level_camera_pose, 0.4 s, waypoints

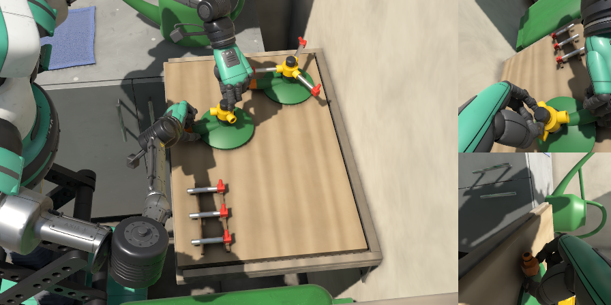R -75 1153 930, 61 75 24, -37 0 93, 9, tips 17 33 123, 15 69 125, 6 45 62, -10 43 56, -22 42 51. L 8 1073 965, 1 100 -1, -44 1 90, 1, tips 17 -40 123, 20 -70 126, 5 -41 118, -10 -43 56, -22 -42 51. Base. Camera 1191, 1 80 60, 100 -1 0
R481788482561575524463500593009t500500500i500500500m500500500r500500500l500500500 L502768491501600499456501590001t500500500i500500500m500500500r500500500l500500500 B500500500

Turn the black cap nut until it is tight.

R482788482562575524463500593000t498516494i503482495 L501768491500600500456500590010t500506500i498495500m499493502l500500501
